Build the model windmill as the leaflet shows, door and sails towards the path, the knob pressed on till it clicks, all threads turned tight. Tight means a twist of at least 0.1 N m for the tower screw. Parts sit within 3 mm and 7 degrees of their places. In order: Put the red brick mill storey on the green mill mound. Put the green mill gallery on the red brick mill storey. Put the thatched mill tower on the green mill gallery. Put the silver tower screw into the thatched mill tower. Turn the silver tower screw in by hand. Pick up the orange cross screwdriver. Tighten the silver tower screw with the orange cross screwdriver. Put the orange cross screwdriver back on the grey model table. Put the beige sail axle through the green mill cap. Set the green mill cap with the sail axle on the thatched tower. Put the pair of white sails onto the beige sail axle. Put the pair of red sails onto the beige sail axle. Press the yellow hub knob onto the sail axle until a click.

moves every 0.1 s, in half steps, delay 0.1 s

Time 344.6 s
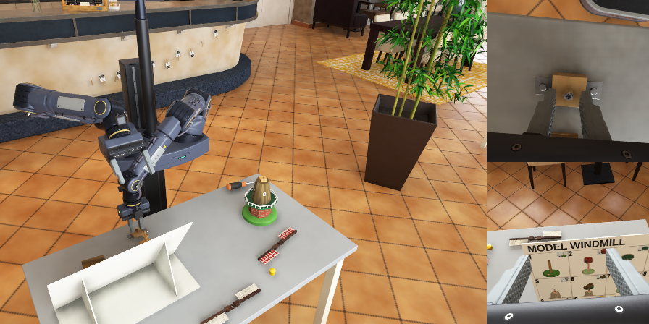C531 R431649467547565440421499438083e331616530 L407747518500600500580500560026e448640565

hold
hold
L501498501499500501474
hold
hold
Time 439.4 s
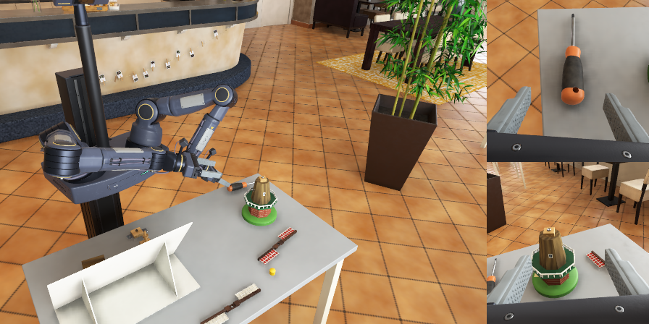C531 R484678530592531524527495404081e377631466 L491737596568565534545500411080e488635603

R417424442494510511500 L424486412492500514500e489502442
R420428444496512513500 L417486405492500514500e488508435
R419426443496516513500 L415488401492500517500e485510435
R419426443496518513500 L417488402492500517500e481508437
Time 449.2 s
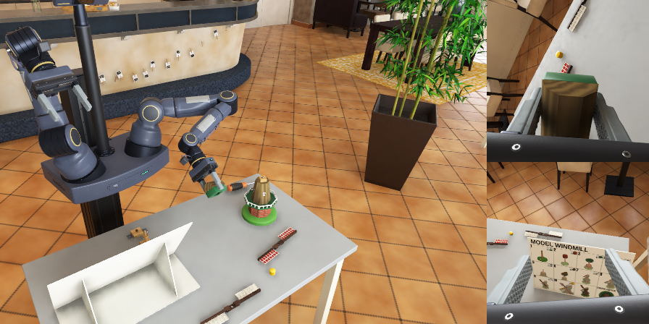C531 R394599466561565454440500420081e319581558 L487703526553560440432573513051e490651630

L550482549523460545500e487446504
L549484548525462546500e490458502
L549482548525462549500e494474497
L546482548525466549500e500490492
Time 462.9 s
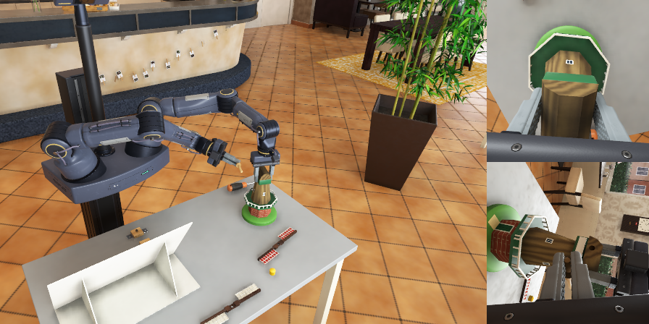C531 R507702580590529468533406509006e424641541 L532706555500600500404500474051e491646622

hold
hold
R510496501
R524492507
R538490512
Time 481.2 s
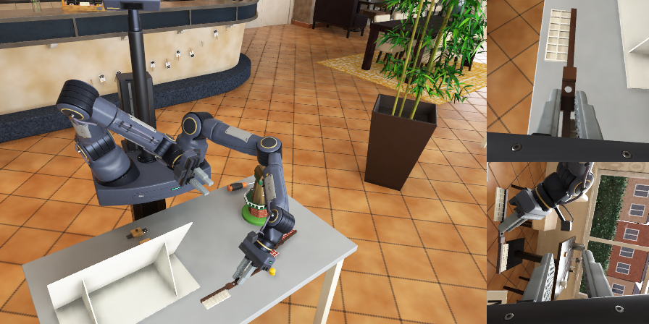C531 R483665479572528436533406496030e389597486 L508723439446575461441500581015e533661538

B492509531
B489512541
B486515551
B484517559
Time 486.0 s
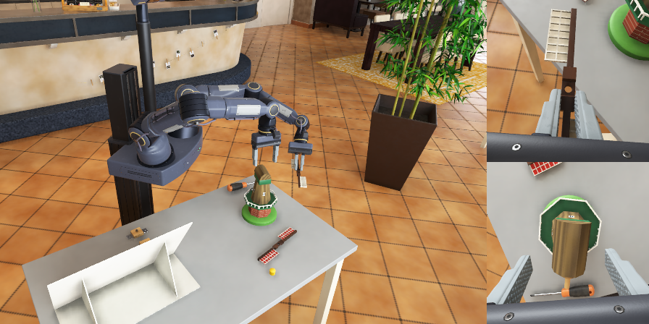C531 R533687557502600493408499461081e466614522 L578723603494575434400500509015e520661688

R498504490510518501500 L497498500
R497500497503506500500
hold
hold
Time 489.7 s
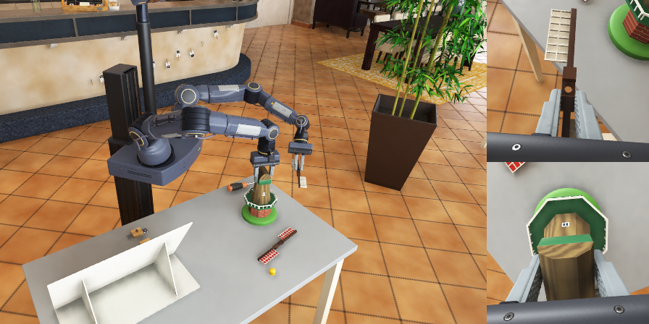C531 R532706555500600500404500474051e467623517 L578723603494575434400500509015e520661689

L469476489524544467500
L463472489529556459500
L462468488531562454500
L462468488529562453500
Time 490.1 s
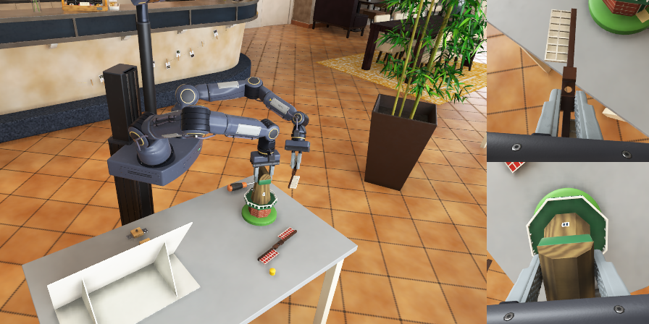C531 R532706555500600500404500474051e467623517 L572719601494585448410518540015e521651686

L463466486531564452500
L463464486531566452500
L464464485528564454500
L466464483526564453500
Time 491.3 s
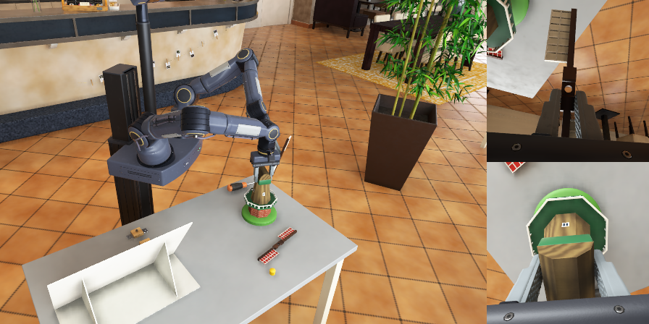C531 R532706555500600500404500474051e467623517 L550697590552582475552493585015e510614674

L457470472519560449500e489482494
L456472468519560449500e496492496
L457474469518556447500e500498497
L456474471515556447500e503502500
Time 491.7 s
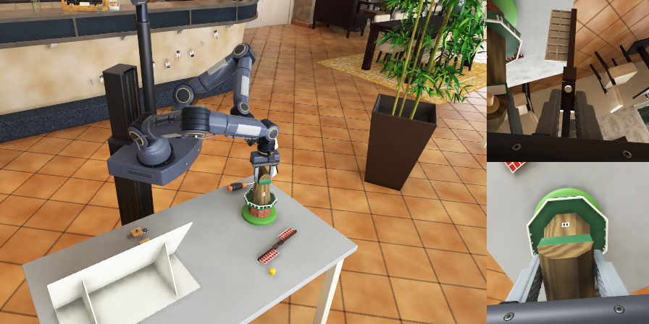C531 R532706555500600500404500474051e467623517 L542691584565564459574457551015e506609673

L462480476511546457500e506506503
L472486483508534469500e504506504
L483492492504518484500
hold
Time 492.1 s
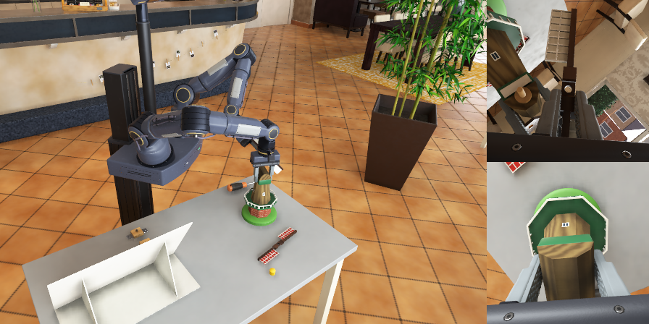C531 R532706555500600500404500474051e467623517 L534687579566548442569431521015e507610673

hold
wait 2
L497498500500500497500
L499498501
L500500503500500500500
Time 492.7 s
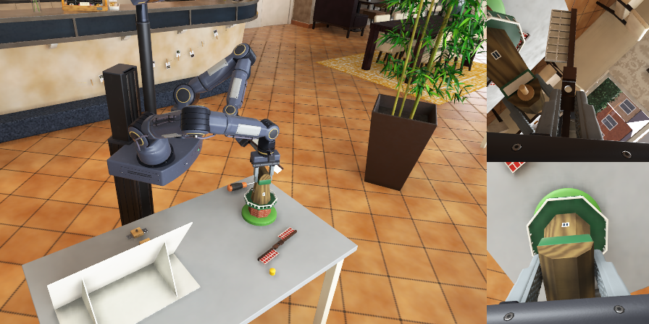C531 R532706555500600500404500474051e467623517 L533686578565546440568429519015e507610673

hold
hold
hold
L477518495
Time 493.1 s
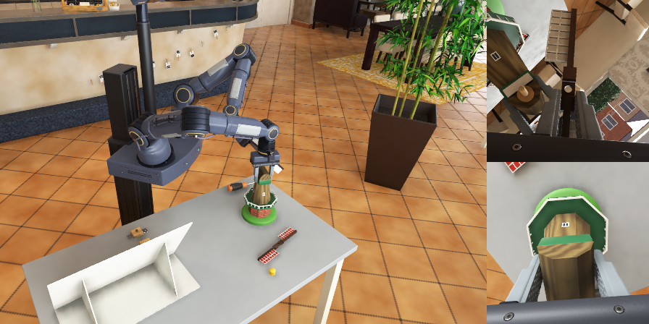C531 R532706555500600500404500474051e467623517 L533687579565547440568429519015e507610673

L457538486500502500500
L453544482
L459540482500502500500e528544460
L474524486
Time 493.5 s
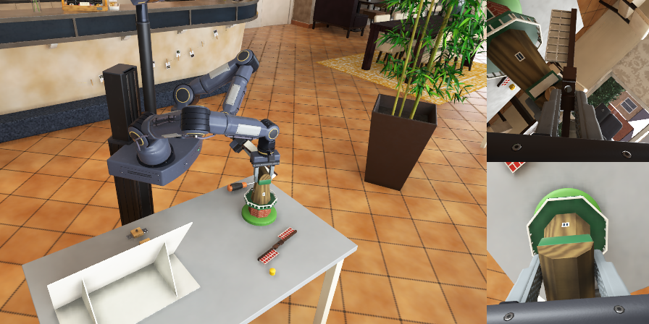C531 R532706555500600500404500474051e467623517 L526694576565547440568429518015e511615667

L490508490
L500500492
L501498493
L500498494
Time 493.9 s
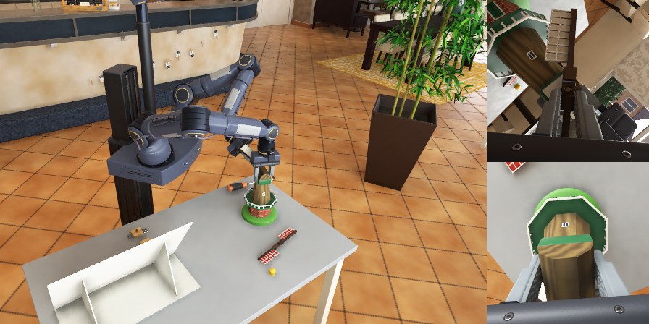C531 R532706555500600500404500474051e467623517 L524696573564547439568429518015e513619663

L499498499
hold
hold
L501498493
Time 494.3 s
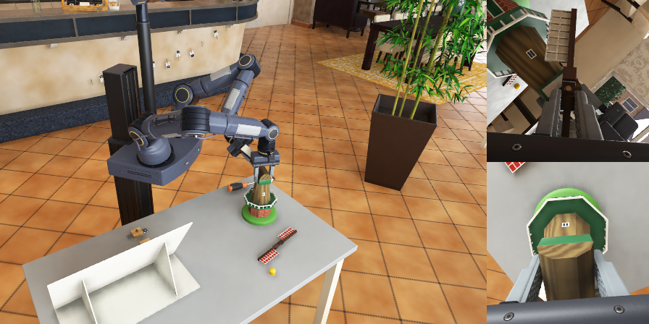C531 R532706555500600500404500474051e467623517 L524696573564547439568429518015e513619663

L504498484
L503498483
L501498487
L501498490
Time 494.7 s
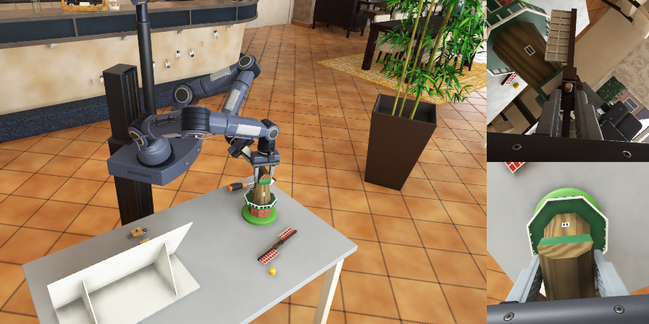C531 R532706555500600500404500474051e467623517 L525696570564547439568429518015e513619661

L501498493
hold
L499498499
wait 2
L499498499500500500523
hold
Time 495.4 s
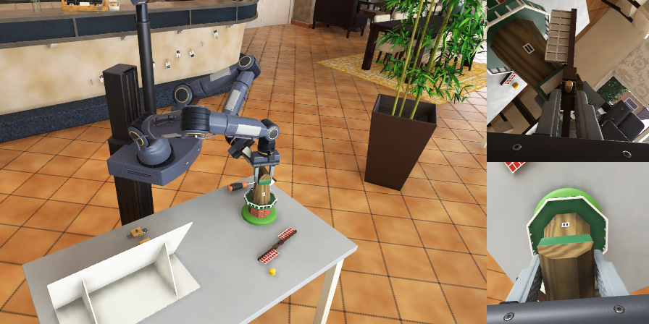C531 R532706555500600500403500474051e467623517 L526696569565547440568429518015e513619659

hold
hold
hold
hold
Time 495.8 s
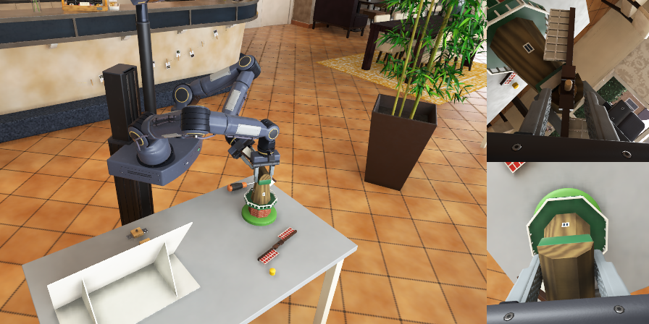C531 R532706555500600500404500474051e467623517 L526696568565547440568429518038e513619659

L493496504
L485490513
L475482523e495488517
L466474532
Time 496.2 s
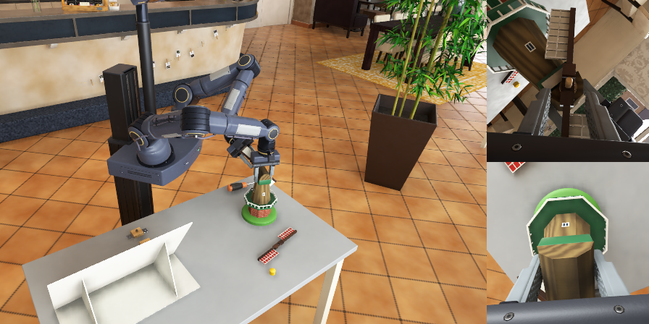C531 R532706555500600500404500474051e467623517 L524695570564547440568429518038e512618660

L461470537
L459470539
L461474534
L471480527
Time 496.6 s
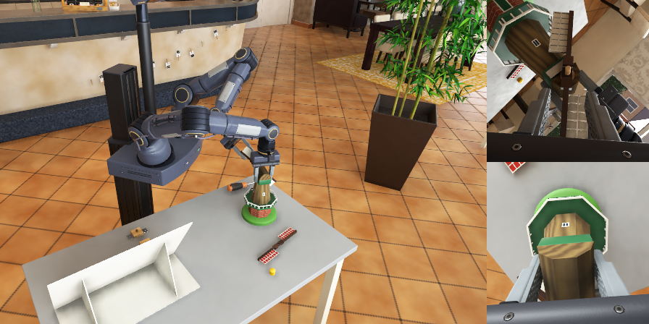C531 R532706555500600500404500474051e467623517 L516689578564547440568429518038e509612664

L482486516
hold
L496498501
Le506508506
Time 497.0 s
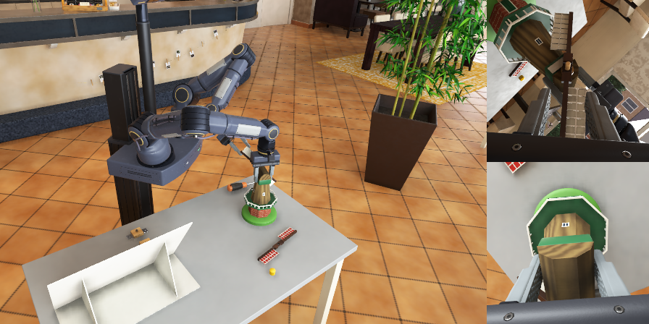C531 R532706555500600500404500474051e467623517 L513687580565547440568429518038e506608666

hold
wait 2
R499498501500500500522
hold
hold
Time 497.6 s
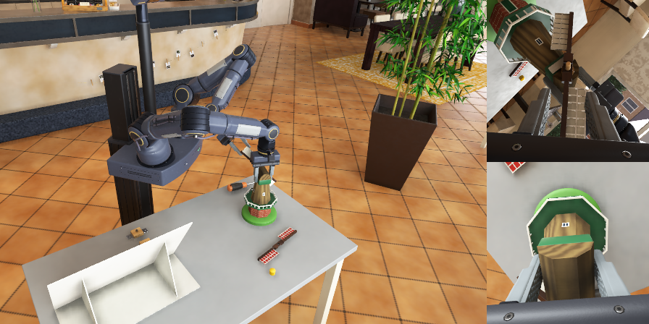C531 R532706555500600500404500474051e467623517 L513687580564547440568429518038e507609667

hold
hold
hold
R497492500
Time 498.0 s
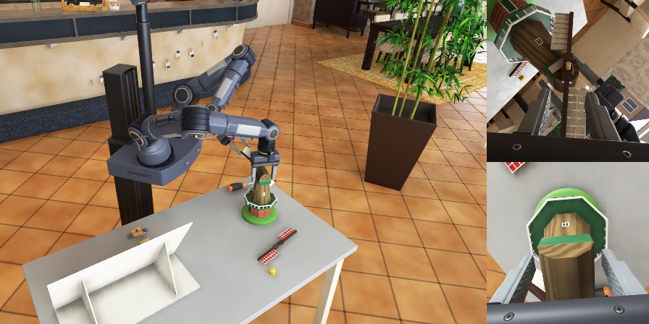C531 R532706555500600500404500474073e468623517 L513687580564547440568429518038e507609667

R497480500
R499462501
R499446501
R497440503e487482502
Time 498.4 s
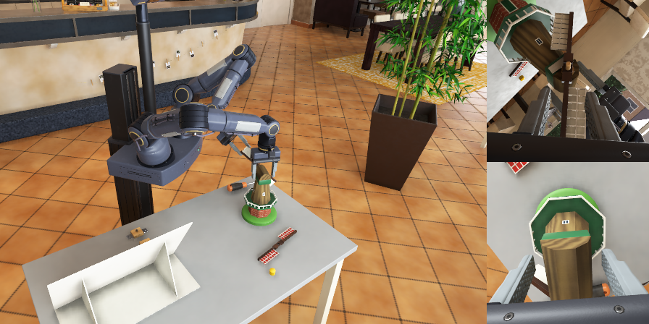C531 R532700555500600500403500474073e466621517 L513687580564547440568429518038e507609667

R497436500
R497446500500500500500
R499456501
R499472501
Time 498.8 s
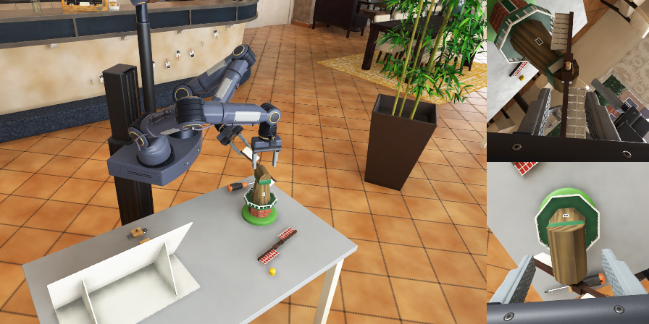C531 R532688555500600500404500474073e464616518 L513687580564547440568429518038e506609667

hold
R499496501
hold
hold
R474468489 L509478506
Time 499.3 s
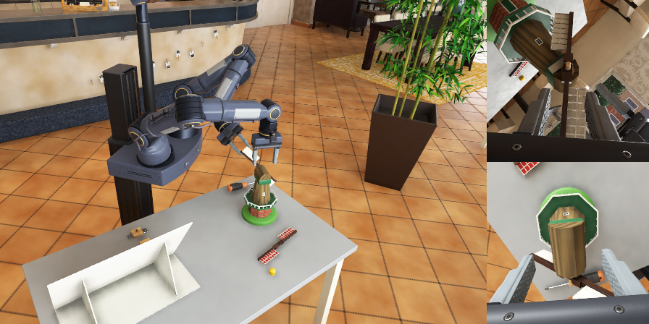C531 R532686555500600500404500474073e463615519 L513687580565547440568429518038e506609667

R449438478 L517456514
R436424474 L522432535
R442434477 L525422555
R466458486 L529418568e384428602
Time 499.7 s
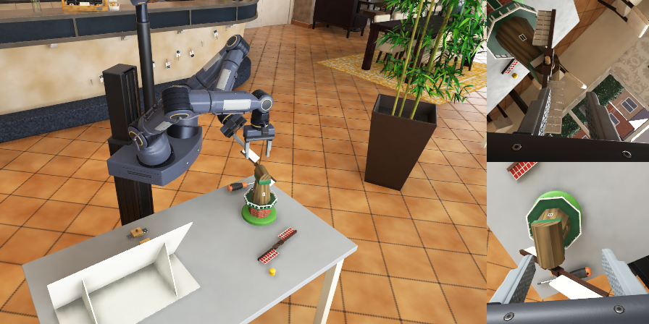C531 R522674550501600500403501474073e453608517 L517676585565547440568429518038e499601676

R487484496 L526420570
L526420573
L522422569
L515434556499502499500
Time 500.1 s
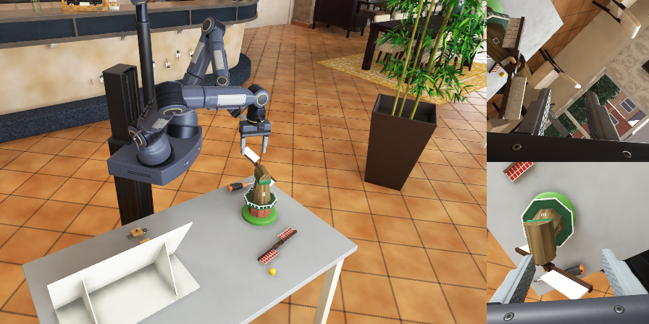C531 R519670549500600500404500474073e448604516 L523659601565547440568429518038e469586694

L510454541
L506478523
hold
hold
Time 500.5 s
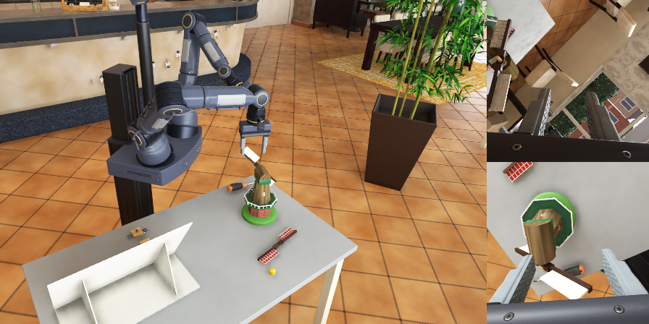C531 R519670549500600500404500474073e448605516 L526651608564546439568429518038e446580694

hold
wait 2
B500500496
B500500483
B500500466
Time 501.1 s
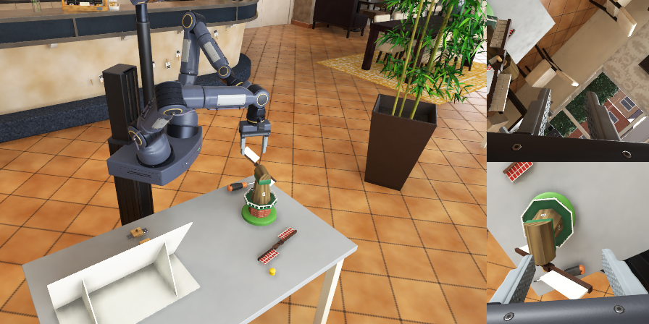C531 R519670549500600500403500474073e448605516 L525651607564546439568429518038e447580694

B500501451
B500501441
B500500436
B501500435
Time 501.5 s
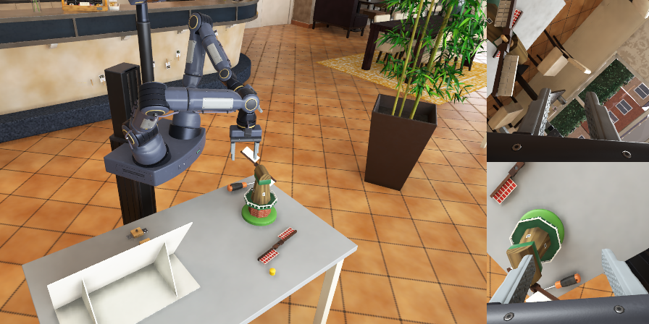C531 R508670535500600500401500487073e434605512 L523651592555546431570429508038e456580689

B501501443
B500501456
B500500471
B502499487
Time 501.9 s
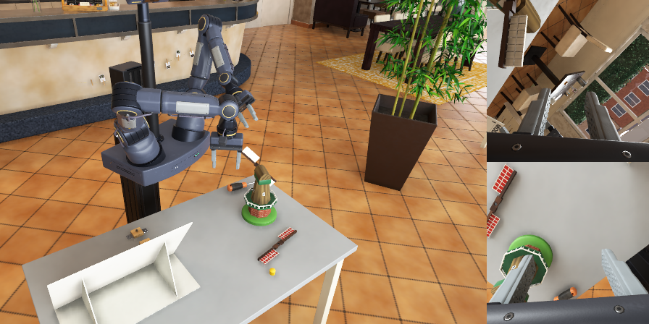C531 R493670520500600500400500504073e415605510 L516651574543546422570429496038e467580680

B509498486
B521496472
L503500497501500501500 B534494456
B543492444
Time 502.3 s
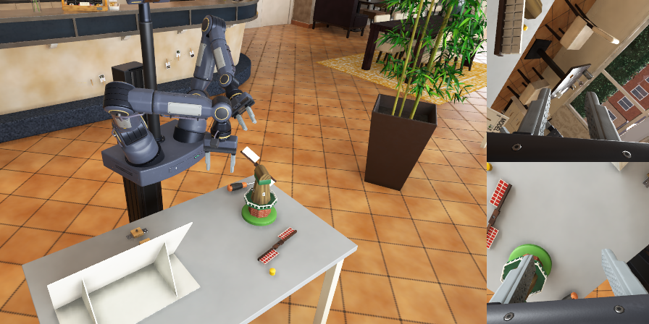C531 R489670513500600500401500510073e411605507 L516651566538546420570429492038e473580674

B547490437
B547490438
B544491442
B533493455
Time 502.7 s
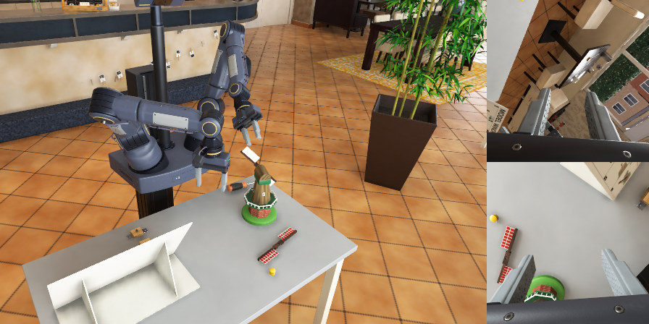C531 R482670485500600500404500528073e404605494 L518651532523547415568430479038e495580647

B522496470
B509499487
hold
hold
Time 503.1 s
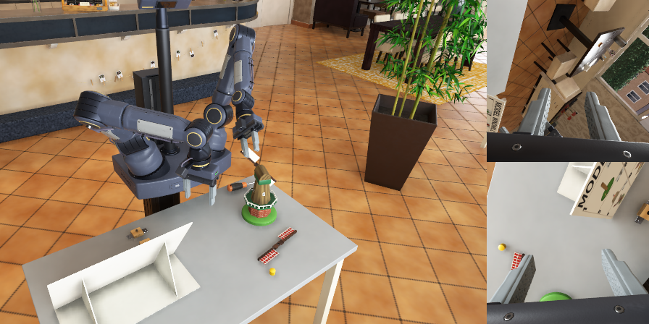C531 R475670472500600500407500537073e399604489 L516651514515547413565429473038e503580632

hold
hold
hold
hold
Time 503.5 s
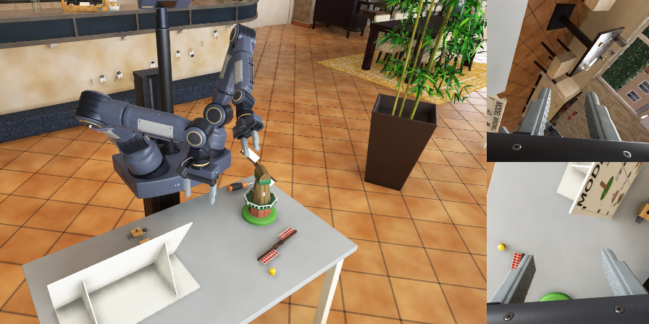C531 R476670472500600500407500537073e399605488 L516651515515547413566429473038e504580632

L503498503499498501503
L520498503495490514500
L541500504489478528500
L567504506484464545500
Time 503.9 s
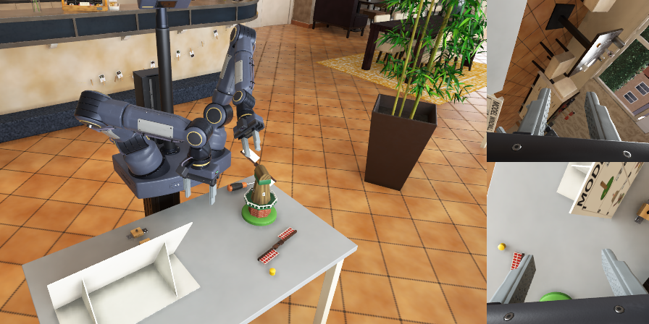C531 R476670472500600500407500537073e399605488 L518651515516546413569432476041e505580632

L584512506479452558500
L585530507481446565500
L574548510484446565500
L562564511487444565500
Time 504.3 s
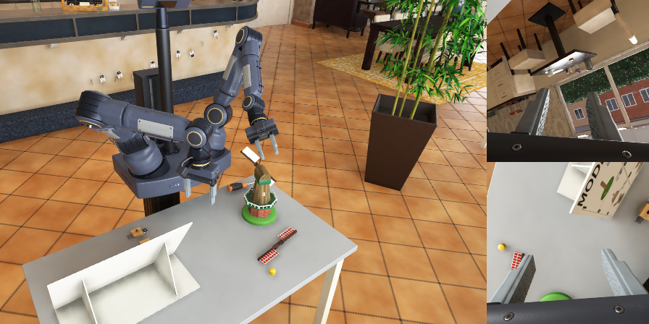C531 R476670472500600500407500537073e399605488 L534655516526544414593464510041e512583629

L552576509489444565500
L540582508494446561500e575538464
L533584510496448561500e567540465
L527584510498448562500e556538465
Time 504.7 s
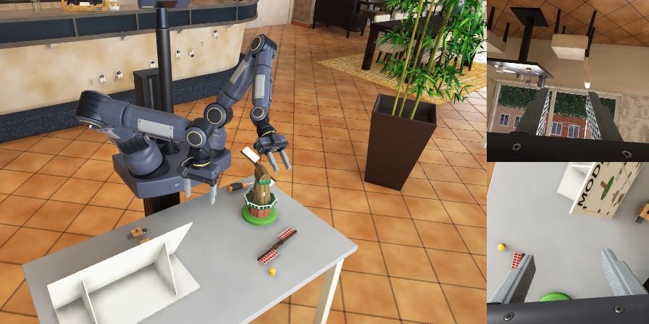C531 R476670472500600500407500537073e399605488 L546670517537553423586511549041e528590623

L524584510501450562500e549536464
L520584508502452564500e543534464
L517580508504456562500e536534468
L514582508506456562500e536538471
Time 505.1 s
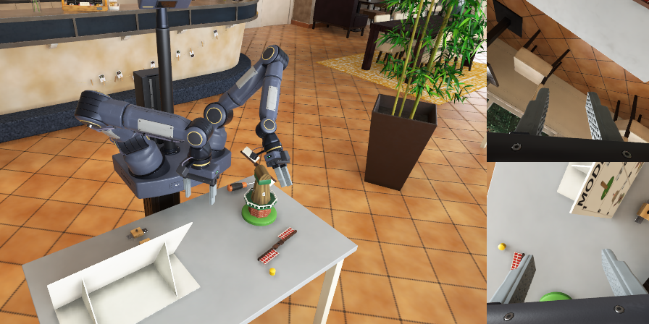C531 R476670472500600500407500537073e399604488 L551689519534570437549544576041e539597615

L513578507506458562500e541544475
L510576507508460564500e554562488
L509576506508462564500
L507576504506464565500
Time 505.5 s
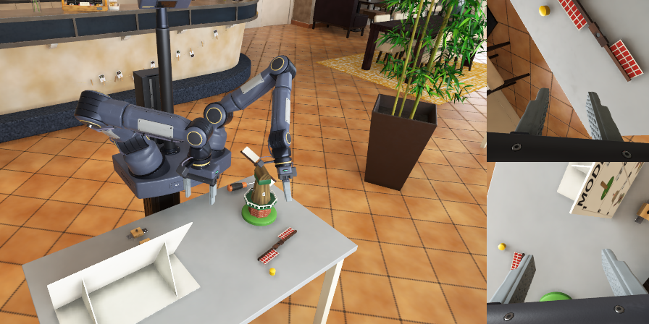C531 R476670472500600500407500537073e399604488 L555706520515585450500551586041e548607611

L507572504506466565500
L507566504508468564500
L506564503506468562500
L507564501505470561500
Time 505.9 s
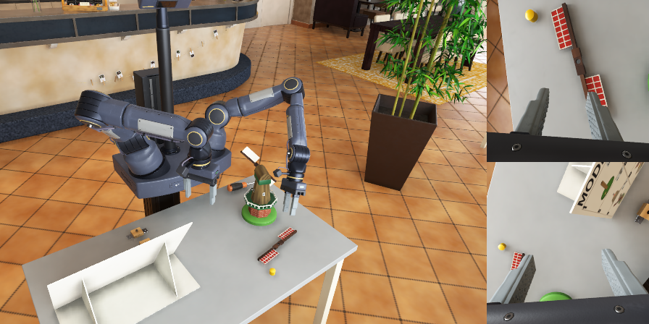C531 R476670472500600500407500537073e399604488 L557722520485588456456534583041e561631615

L507562501505472561500
L506546500503478551500
L503532500502486535500
L500516500500492517500e500542503
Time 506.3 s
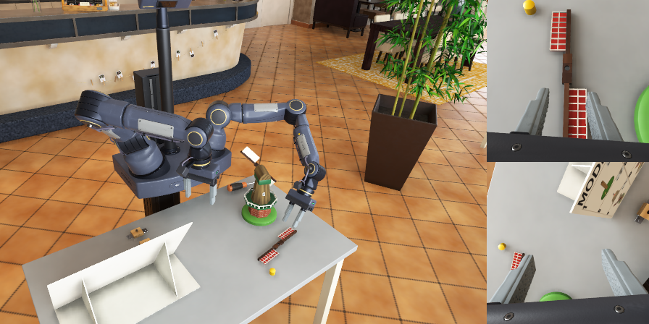C531 R476670472500600500407500537073e399604488 L559735520458578453431506572041e566656617

Le500522503
L499498501500500500500
L499498501
hold
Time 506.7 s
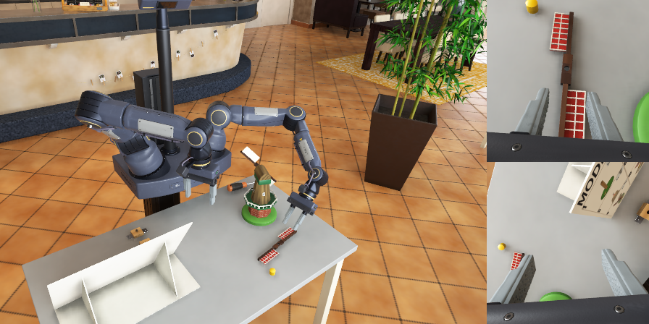C531 R476670472500600500407500537073e399605489 L559737520453574452429500570041e566662617

hold
hold
L497498500
hold
L497498500
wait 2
L493508493
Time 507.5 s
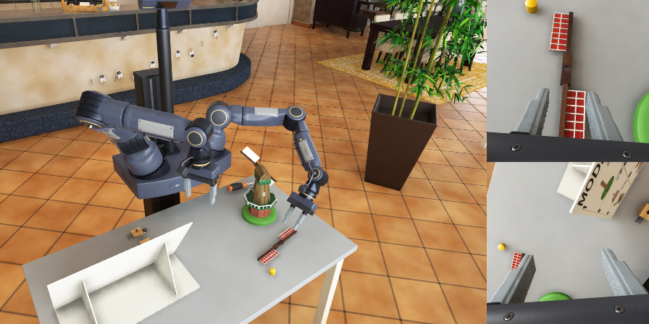C531 R476670472500600500407500537073e399605489 L559737520453574452429500570041e566662617

L487518487
L480528480
L477534475
L474538472
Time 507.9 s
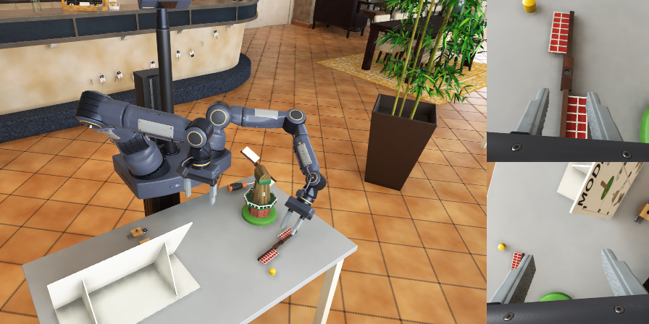C531 R476670472500600500407500537073e399605489 L556742517453574452429500570041e566664615

L476536473
L479530479
L484522485
L491510492
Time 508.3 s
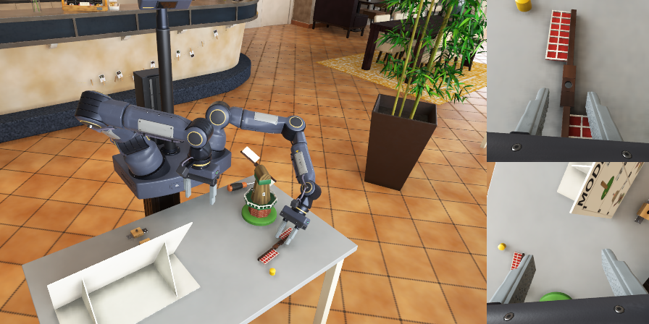C531 R476670472500600500407500537073e399605489 L551750511453574452429500570041e565670609

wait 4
L499498501500500500460
hold
hold
hold
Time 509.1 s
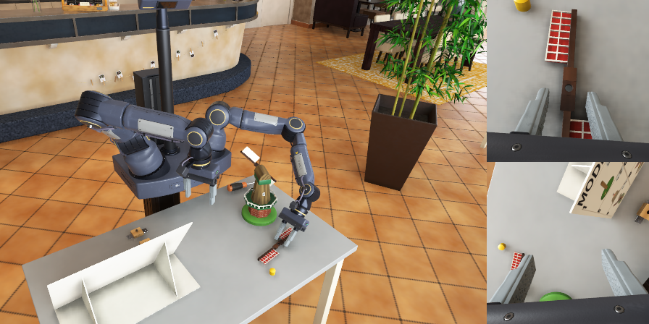C531 R476670472500600500407500537073e399605489 L551751511453574452429500570041e565671608

hold
hold
hold
hold
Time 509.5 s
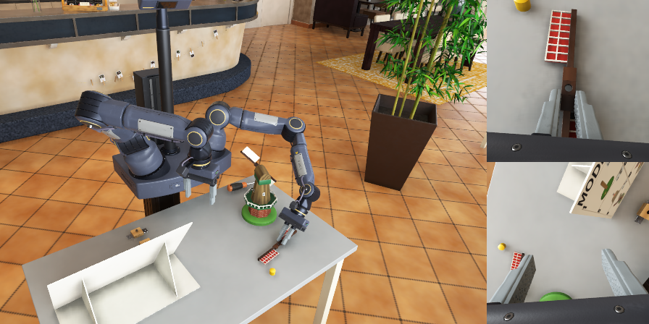C531 R476670472500600500407500537073e399605489 L551751511453574452429500570015e565671608

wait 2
L500484500
L500464500
L497436500e504452504
L496416501e504436504
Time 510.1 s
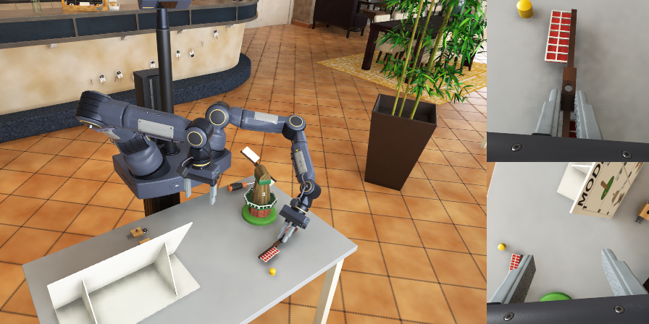C531 R476670472500600500407500537073e399605489 L551746511453574452429500570015e565669608

L499398501
L497390500
L497386500e496440516
L497382500e495450517
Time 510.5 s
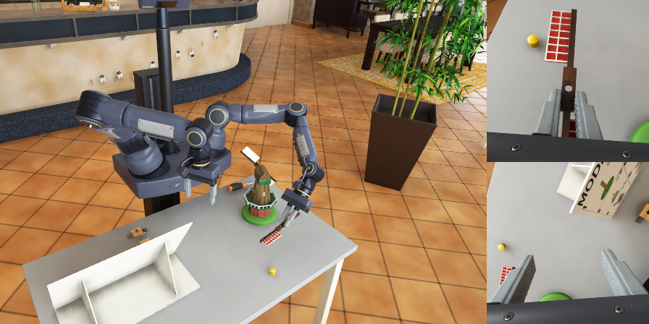C531 R476670472500600500407500537073e399604489 L551724511453574452429500570015e566654611

L499384501e493450513
L499384501e490446510
L497384500e492462509
L497384500e492466506
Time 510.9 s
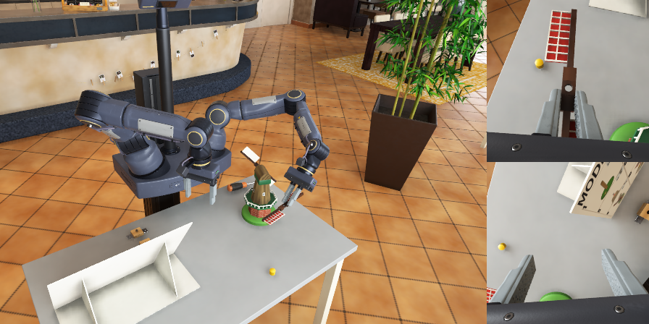C531 R476670472500600500407500537073e399604489 L551698511453574452429500570015e564642614

L499386501e489460500
L497388500e491470497
L497406500e494482494
L499434501
